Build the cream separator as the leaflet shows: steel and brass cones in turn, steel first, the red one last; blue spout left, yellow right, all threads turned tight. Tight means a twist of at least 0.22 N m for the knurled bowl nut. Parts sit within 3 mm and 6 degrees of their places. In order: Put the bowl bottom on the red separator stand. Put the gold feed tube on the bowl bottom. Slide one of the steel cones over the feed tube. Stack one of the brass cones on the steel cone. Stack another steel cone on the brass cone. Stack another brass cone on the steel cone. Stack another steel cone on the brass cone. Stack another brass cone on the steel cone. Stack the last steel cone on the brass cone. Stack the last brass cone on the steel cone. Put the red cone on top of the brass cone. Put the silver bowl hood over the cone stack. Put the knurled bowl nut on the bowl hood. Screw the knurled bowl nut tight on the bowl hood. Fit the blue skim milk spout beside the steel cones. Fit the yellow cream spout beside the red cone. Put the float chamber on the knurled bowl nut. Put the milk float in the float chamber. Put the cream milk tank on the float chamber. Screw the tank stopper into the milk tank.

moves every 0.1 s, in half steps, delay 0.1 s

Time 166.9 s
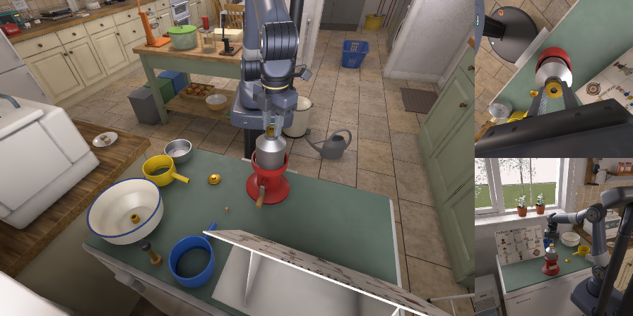C544 R518596371501600500556500417030e512505449

R498498500500604502500
R498498500500604502500
R498498500500604502500
R500498502500602502500
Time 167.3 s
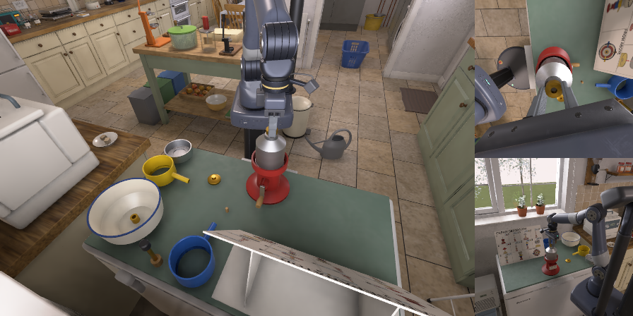C544 R518596371500600500480500402030e512505449

R500498502500602502500
R500498502500604500500
R500498502500596500500
R500498502502562500500
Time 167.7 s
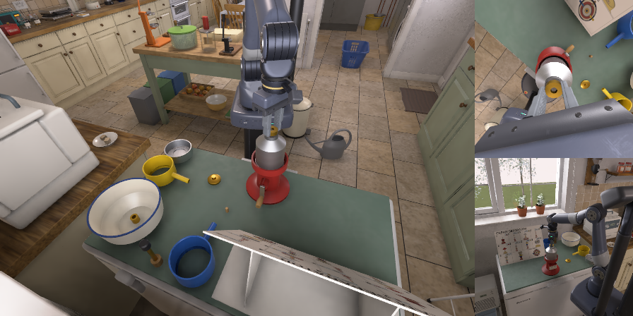C544 R518596371500600499417500444030e512505449

hold
hold
R500498502500500500500
hold
hold
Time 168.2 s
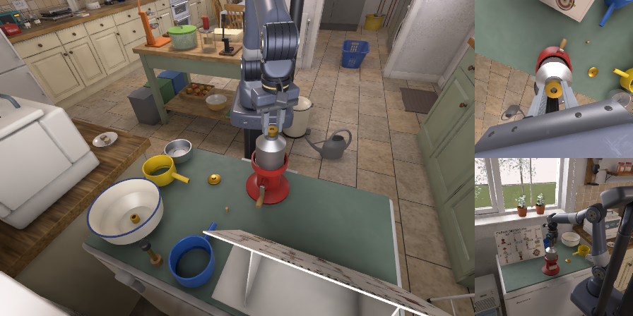C544 R518596371500600500405500468030e512505449

R500498502500500500511
hold
hold
hold
R498500500500476500500
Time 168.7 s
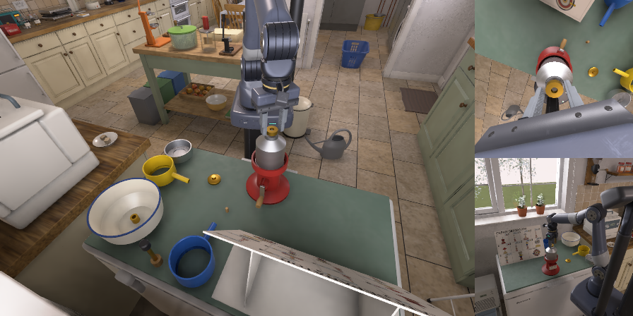C544 R518596371500600500405500468041e512505449

R498500500500434500500
R498498502500406500500
R498498502500398500500
R498498502502396500500
